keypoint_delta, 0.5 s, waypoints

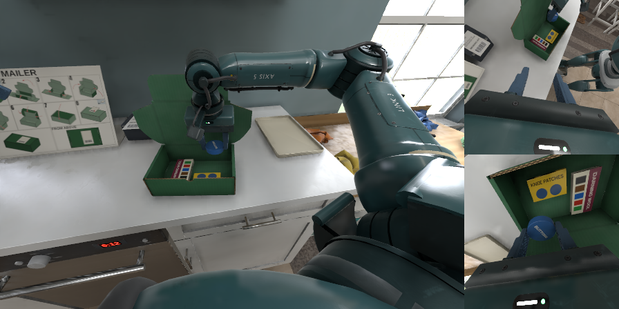R -50 269 366, 1 97 24, -100 2 -1, 52. L -387 87 246, 59 76 26, 39 1 -92, 50. Base. Head -31 40. Camera 1297, 0 64 77, 100 0 0

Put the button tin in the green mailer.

R480578511489499507506498503 L501500500 B500500500
